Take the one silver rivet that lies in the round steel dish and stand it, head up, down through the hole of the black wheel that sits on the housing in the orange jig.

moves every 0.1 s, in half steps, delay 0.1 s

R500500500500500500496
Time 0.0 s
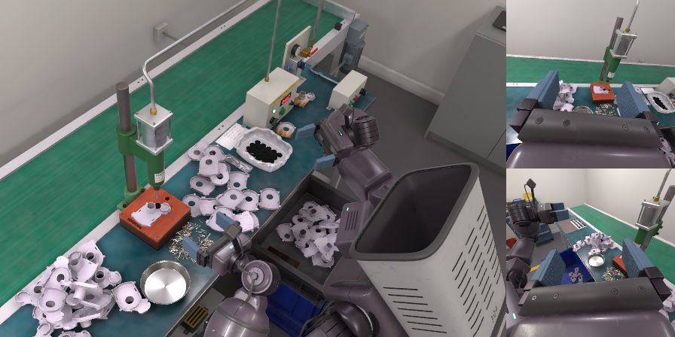C548 R558729479409507458458489590094e596788560 L495739416426506567567505574094e505790323

R490512496502498498500
R476528490502496496489
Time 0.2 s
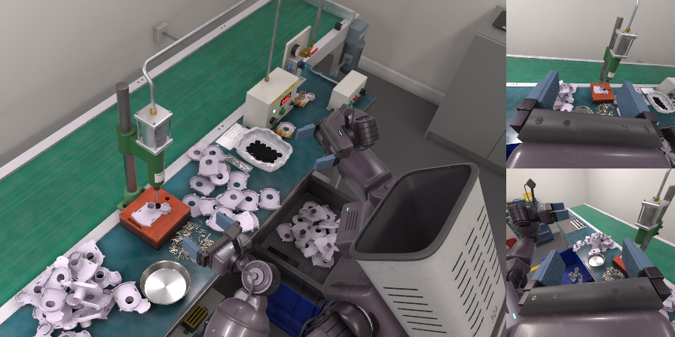C548 R558729479409507458458489590094e596788560 L495739416426506567567505574094e505790323

R456552483504494492500
R438570475508490488494
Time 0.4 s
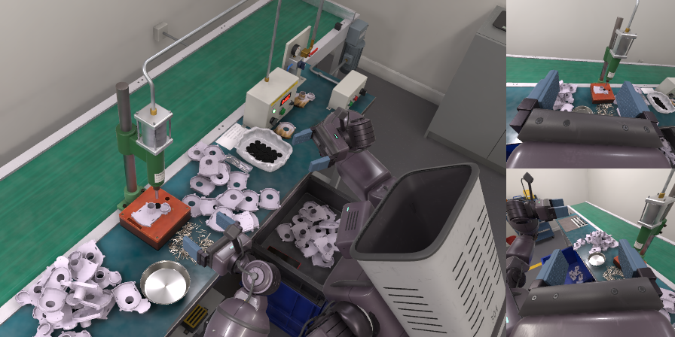C548 R554733478410509457456489589083e596790560 L495739416426506567567505574094e505790323

R430582469510488486500
R428586469508488486493
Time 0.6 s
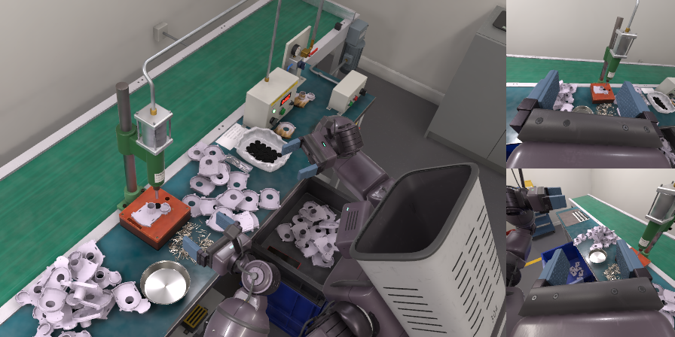C548 R547741475413515454452488587077e593795558 L495739417426506567567505574094e505790323

R428586469508488486500
R426584471508488486492
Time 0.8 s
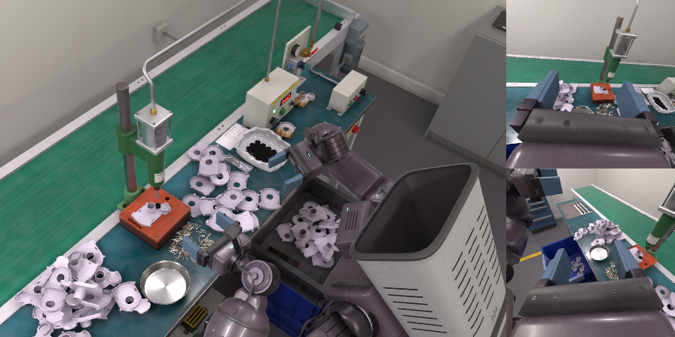C548 R539751471416521450447488584070e591801556 L495739417426506567567505574094e505790323

R428584471508490486500
R428584471508490488492
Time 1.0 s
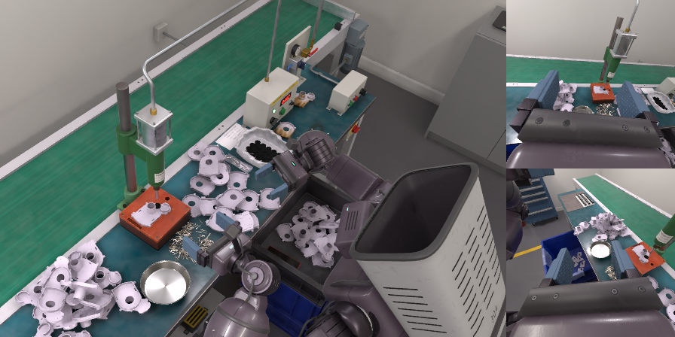C548 R531760468419527447443489581062e588807553 L495739416426506567567505574094e505790323

R428584471510488488500
R428586471510488486500
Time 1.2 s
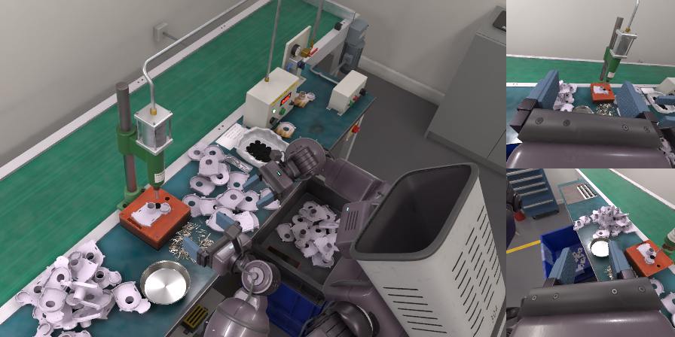C548 R523769465423532445439489579054e586812550 L495739416426506567567505574094e505790323

R428584471508490486500
R428584471508490486500
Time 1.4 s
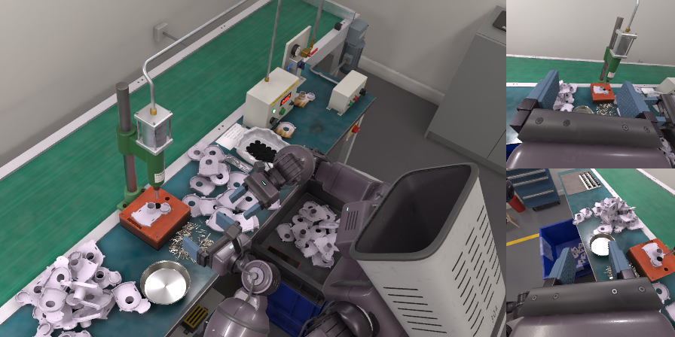C548 R515778461427539443435489576054e584815547 L495739417426506567567505574094e505790323

R428584471508488486500
R428584473510488486497
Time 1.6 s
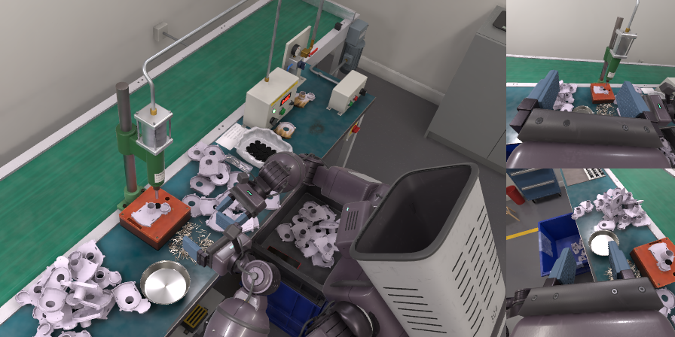C548 R508787458432544442432490573054e582818543 L495739416426506567567505574094e505790323

R428584473510490486500
R428582471508490486497
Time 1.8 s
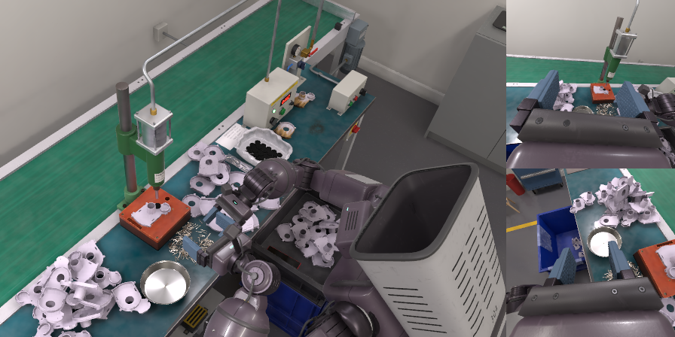C548 R500797455437550440428492569054e579821539 L495739417426506567567505574094e505790323

R428584471508490486497
R428586473510488488500
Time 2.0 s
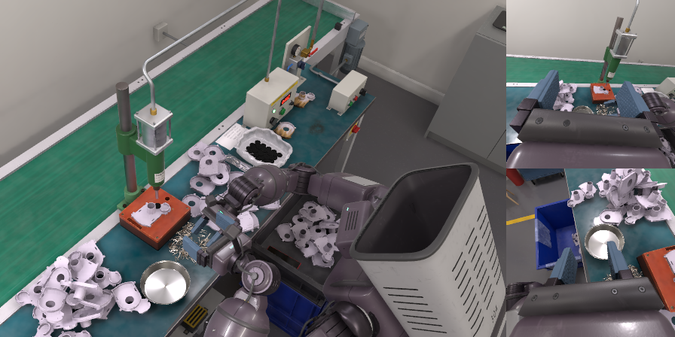C548 R492806452442554439425494566051e575822535 L495739416426506567567505574094e505790323

R432588471510488488500
R436588471508490486500
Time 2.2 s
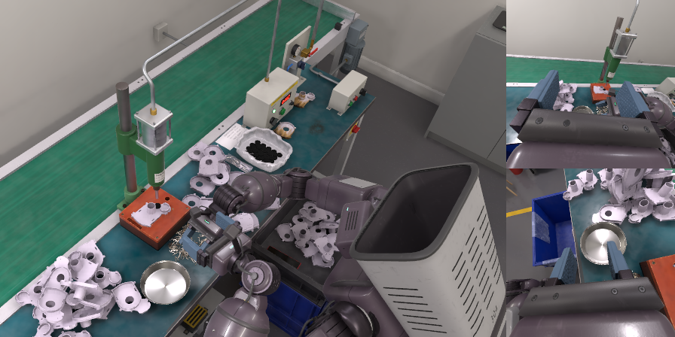C548 R485815449448559439422495562051e572823529 L495739417426506567567505574094e505790323

R444586471508492488500
R454582473508492490500
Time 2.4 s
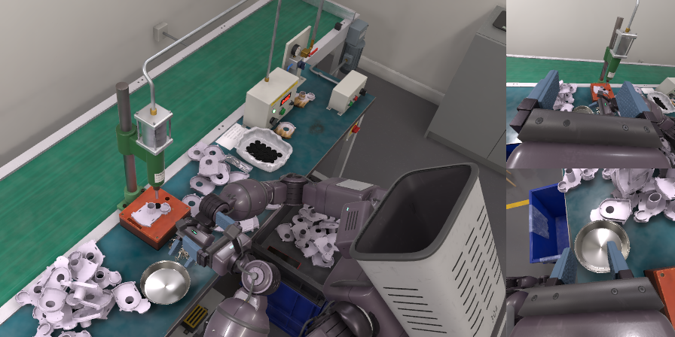C548 R478825445453564439419497559051e568824523 L495739416426506567567505574094e505790323

R468568476506494492500
R480548484504496494500
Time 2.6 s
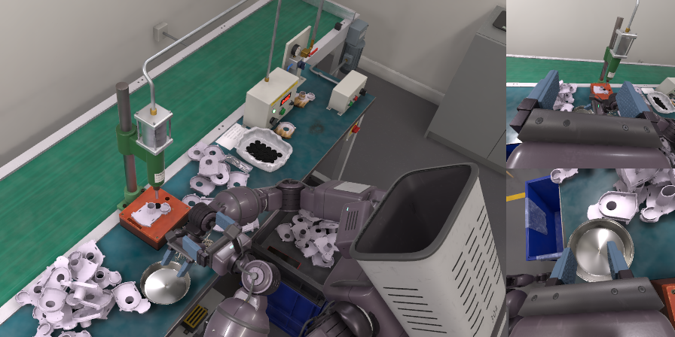C548 R474834442458567439417499556051e566824517 L495739417426506567567505574094e505790323

R492528492
hold
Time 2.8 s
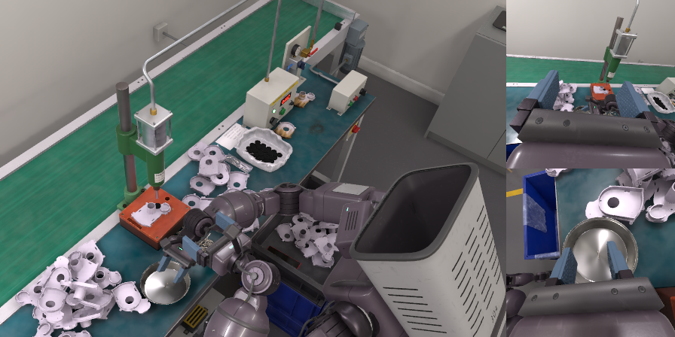C548 R472838441460569439416500555051e564825514 L495739417426506567567505574094e505790323

R500502500500500500500
hold
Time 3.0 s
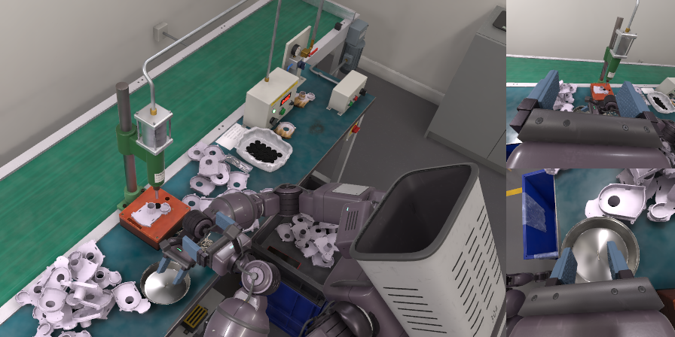C548 R472839441460569439416500555051e564825513 L495739416426506567567505574094e505790323

R500500500500500500471
R498504502
R494514502
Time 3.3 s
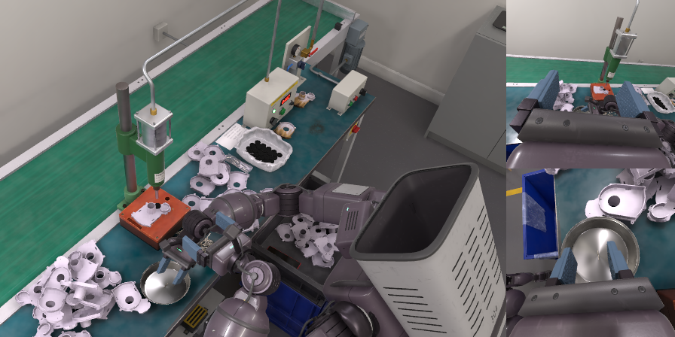C548 R472839441460569439416500555051e564826513 L495739417426506567567505574094e505790323

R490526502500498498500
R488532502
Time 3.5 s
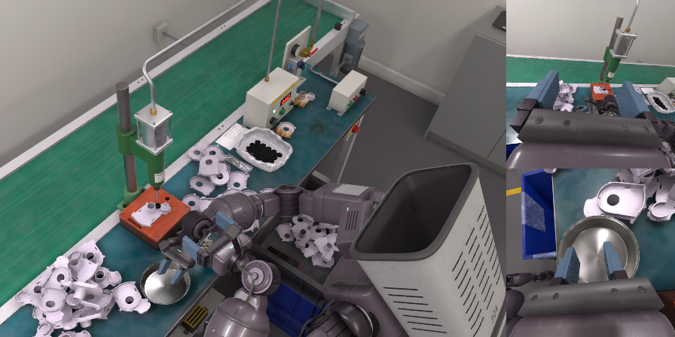C548 R471841441460569439416500555034e564826513 L495739417426506567567505574094e505790323

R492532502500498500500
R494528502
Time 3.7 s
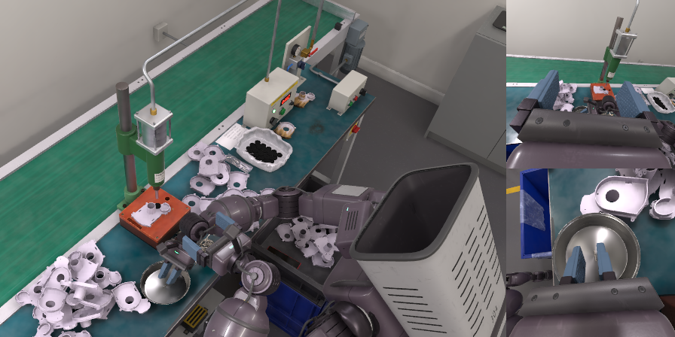C548 R470845441461569439416500554022e564827511 L495739417426506567567505574094e505790323

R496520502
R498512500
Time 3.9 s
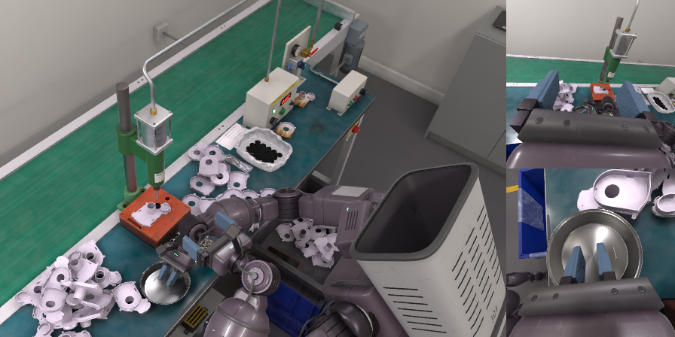C548 R469847441461569439415500553022e564828510 L495739417426506567567505574094e505790323

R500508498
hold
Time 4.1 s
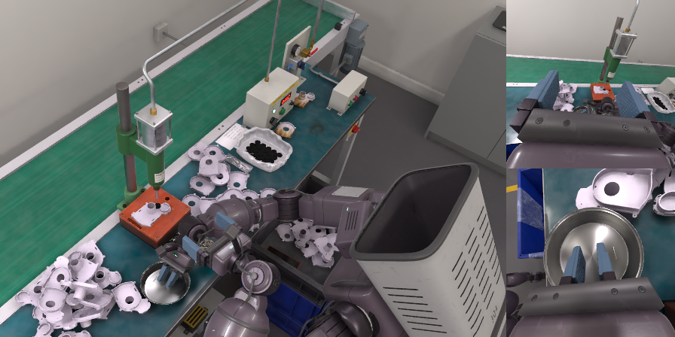C548 R469848441461569439415500553022e564828510 L495739416426506567567505574094e505790323

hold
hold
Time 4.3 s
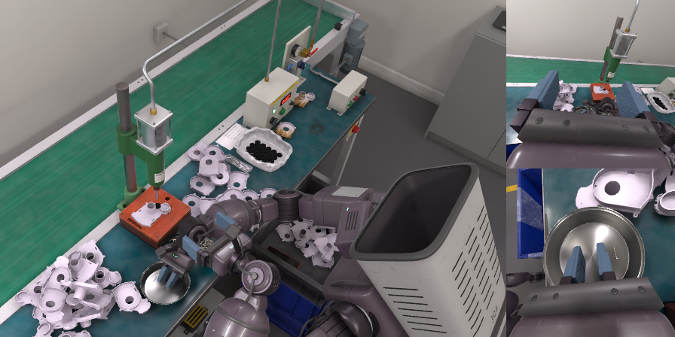C548 R469849441461569439415500553022e564829510 L495739416426506567567505574094e505790323

R492496506500498500493
R482494510
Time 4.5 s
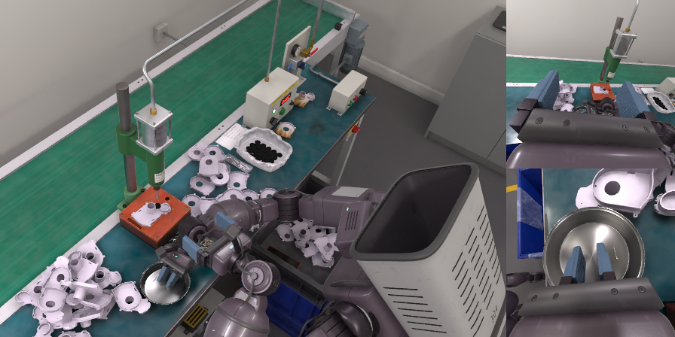C548 R469849441462569439415500553022e564829510 L495739416426506567567505574094e505790323

R474494514500498500500
R472498516500498500500
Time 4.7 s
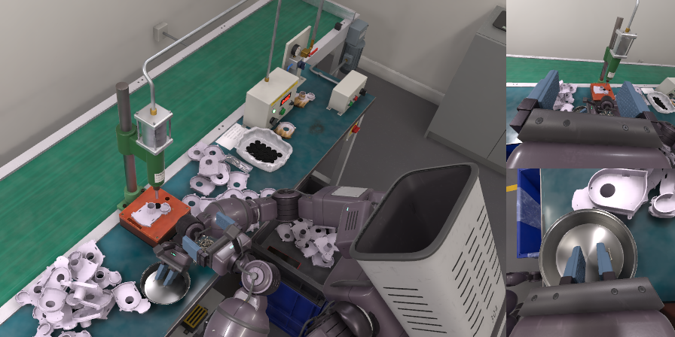C548 R467848443462569438415500552020e563827509 L495739417426506567567505574094e505790323

R474500516500498500500
R480502512500498500500
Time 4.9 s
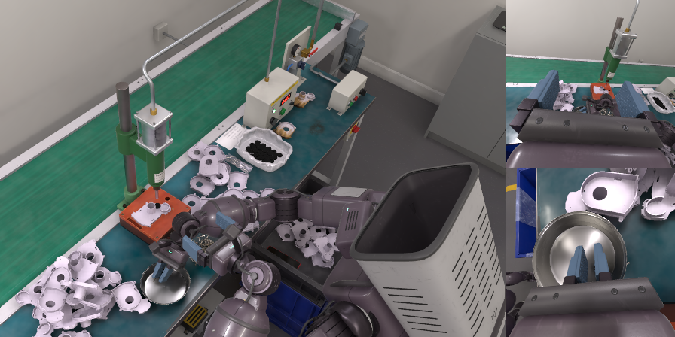C548 R464848445463569438414501552015e561825506 L495739417426506567567505574094e505790323

R484502508502498502500
R490502506
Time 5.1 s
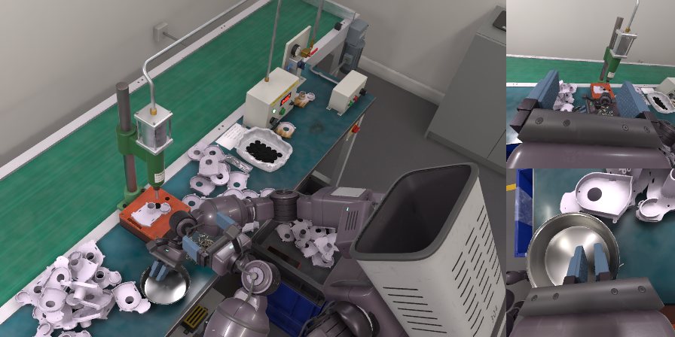C548 R462848445463569437414500551015e561824505 L495739416426506567567505574094e505790323

R494502504500500500500
hold
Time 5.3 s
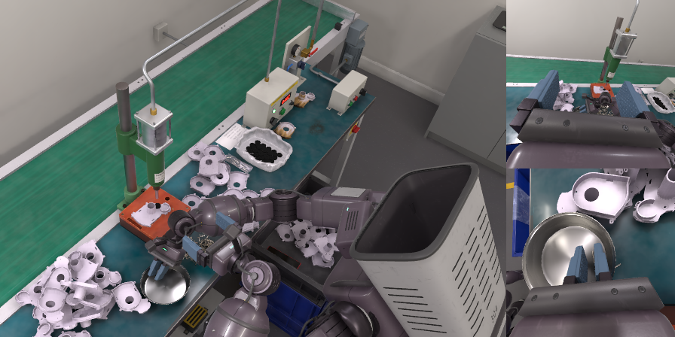C548 R461849446463569438414500551015e560824505 L495739417426506567567505574094e505790323

R500500500
hold
R500500500500500500495
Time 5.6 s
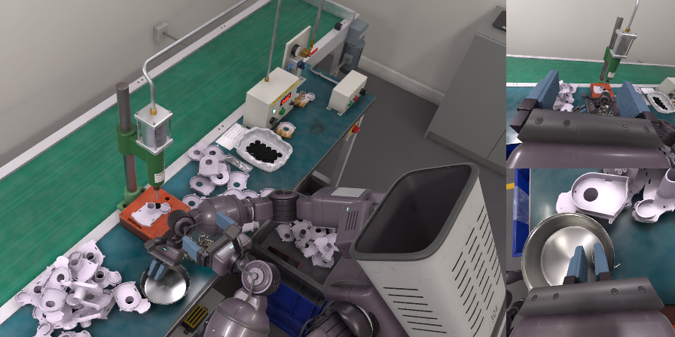C548 R461849446463569438414500551015e560824504 L495739417426506567567505574094e505790323

R500502500
R498504502
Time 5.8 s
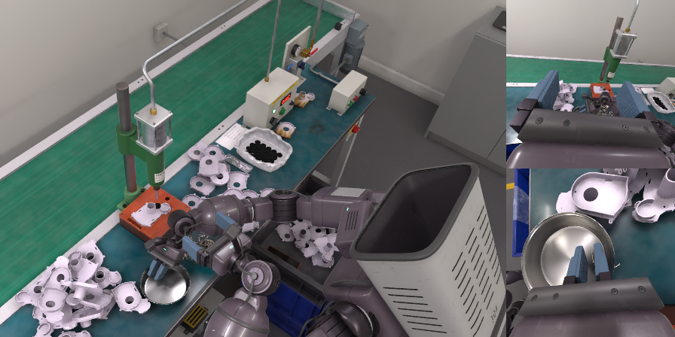C548 R461849446463569438414500551015e560824504 L495739416426506567567505574094e505790323

R498506502
R500506500
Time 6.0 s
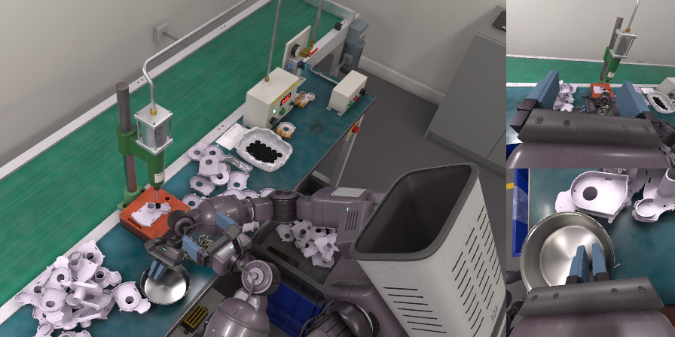C548 R461849446463569438414500551010e560824504 L495739417426506567567505574094e505790323

R500506500
R500506500
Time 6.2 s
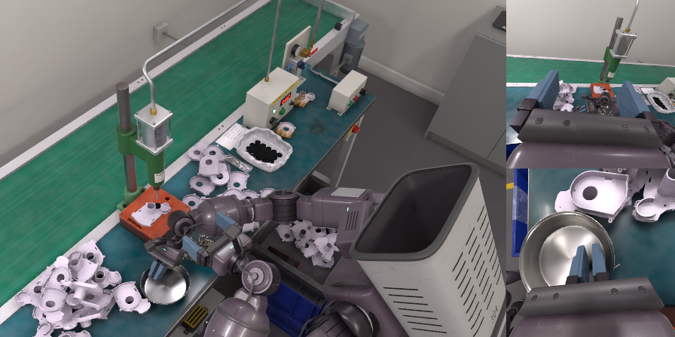C548 R461849446463569438414500551010e560824504 L495739416426506567567505574094e505790323

R500506500
R500506500
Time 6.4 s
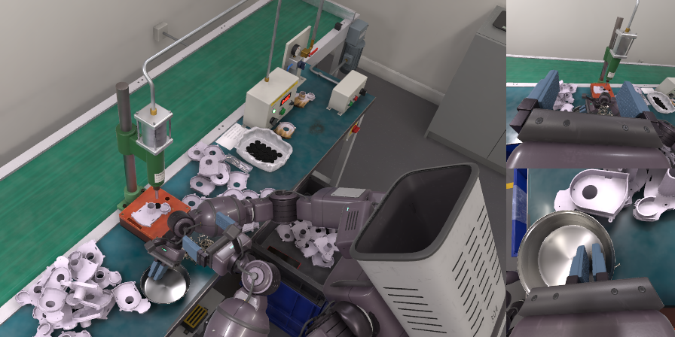C548 R461850446463569438414500551010e560824504 L495739416426506567567505574094e505790323

R500506502
R500500500
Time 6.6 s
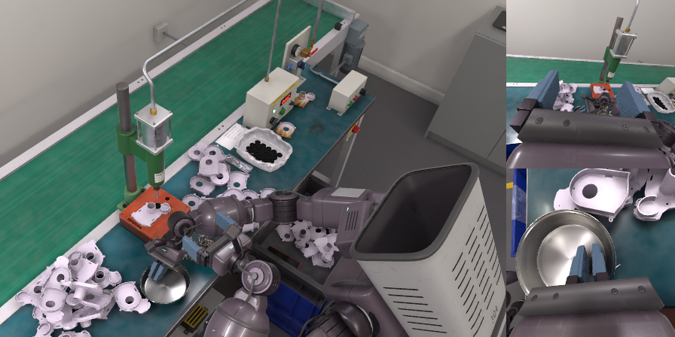C548 R461850446463569438414500551010e560824504 L495739416426506567567505574094e505790323

hold
hold
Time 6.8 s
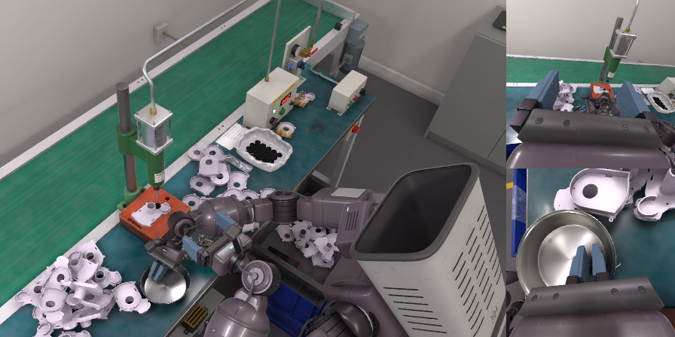C548 R461850446463569438414500551010e560824504 L495739416426506567567505574094e505790323

hold
hold
hold
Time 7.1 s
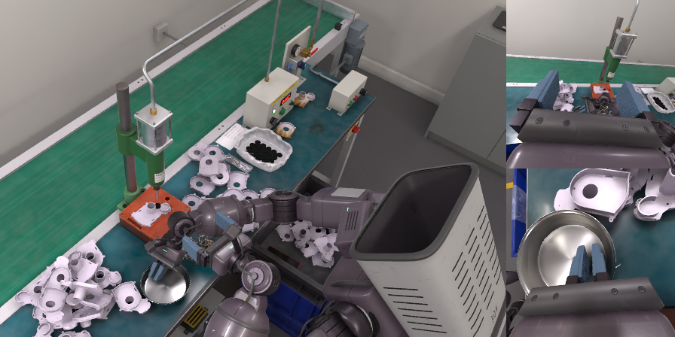C548 R461850446463569438414500551010e560824504 L495739416426506567567505574094e505790323

R498500502500500500503
R498500502500500500503
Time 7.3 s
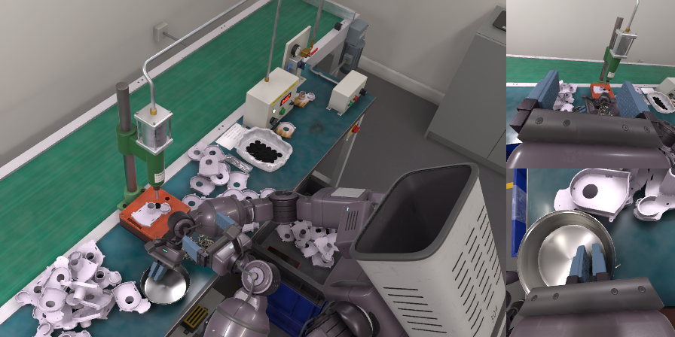C548 R461850446463569438414500551010e560824504 L495739416426506567567505574094e505790323

R500500502500500500503
R500502500500500500503
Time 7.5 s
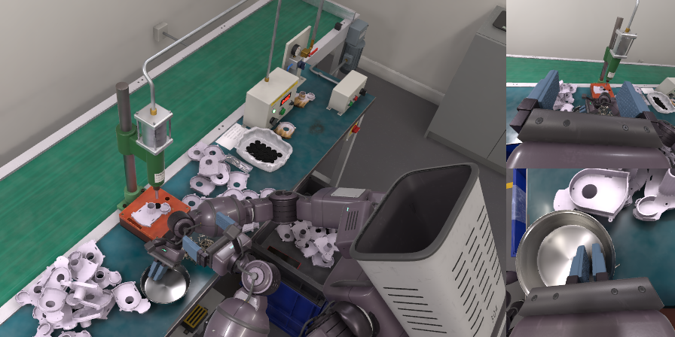C548 R461850446463569438414500551010e560824504 L495739416426506567567505574094e505790323

R500504502500500500496
hold
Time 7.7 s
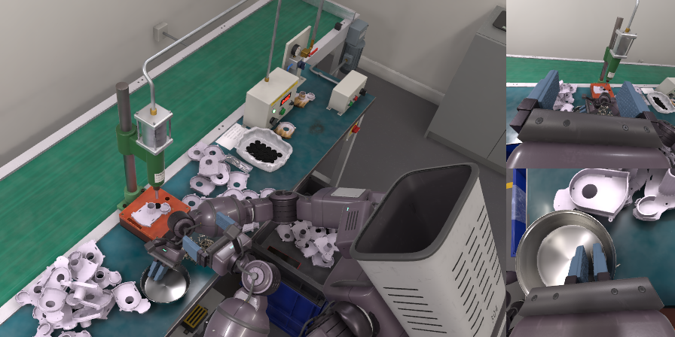C548 R461850446463569438414500551012e560824504 L495739416426506567567505574094e505790323

R500504500
R500506500
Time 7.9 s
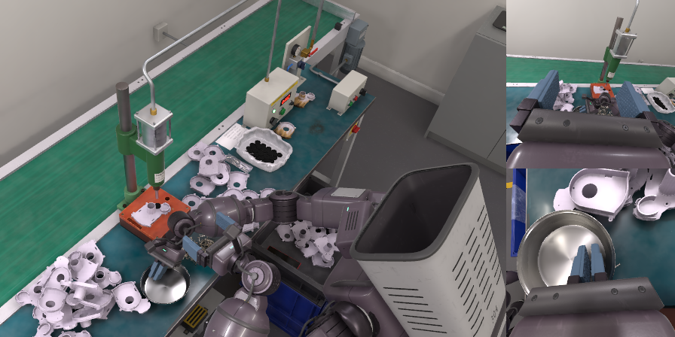C548 R461850446463569438414500551006e560824504 L495739416426506567567505574094e505790323

R500500500
hold
hold
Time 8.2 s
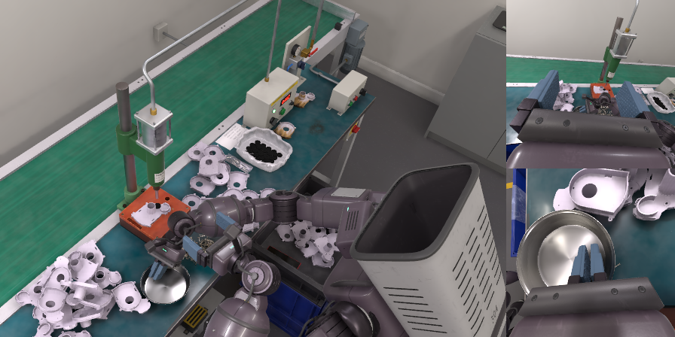C548 R461850447463569438414500551006e560824504 L495739416426506567567505574094e505790323

hold
hold
hold
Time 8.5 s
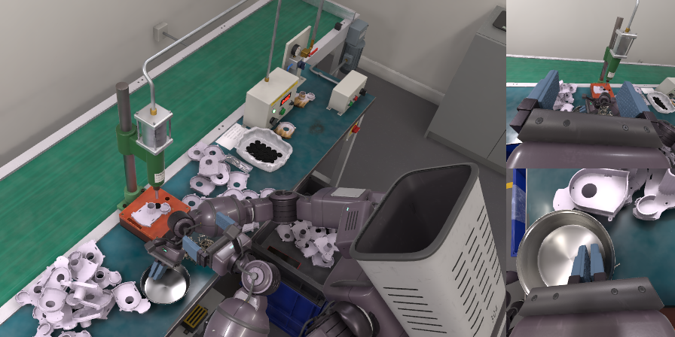C548 R461850446463569438414500551006e560824504 L495739416426506567567505574094e505790323

R500500498500500500494
hold
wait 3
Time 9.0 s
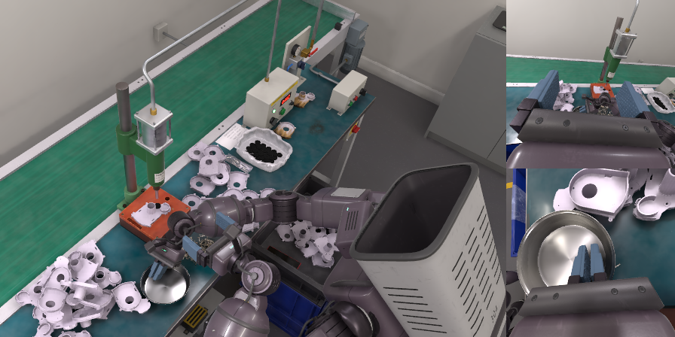C548 R461850446463569438414500551005e560824504 L495739416426506567567505574094e505790323

hold
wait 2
R502480502504496502500
